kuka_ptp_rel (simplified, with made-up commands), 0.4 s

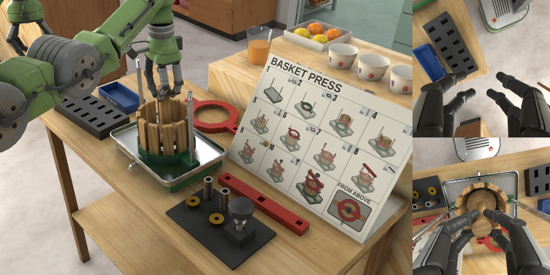R joints -20 6 71 31 128 138 66, 539 -29 206, -2 -1 -100, 14 99 -1, 7, tips 18 -11 147, 18 11 146, -18 11 146, -18 -11 146. L joints 31 -30 88 58 68 -157 14, 395 387 221, -1 0 -100, -92 39 0, 53, tips 18 34 147, 18 -34 147, -18 -18 147, -18 19 147. Torso joints 751. Base. Camera -6 -782 728, 55 60 -58, 74 -67 1

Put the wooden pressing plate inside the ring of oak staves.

R: PTP_REL {A1 0.05, A2 0.00, A3 -5.18, A4 2.60, A5 3.24, A6 -4.66, A7 3.19}
R: GRIP(5.2)
L: GRIP(53.1)
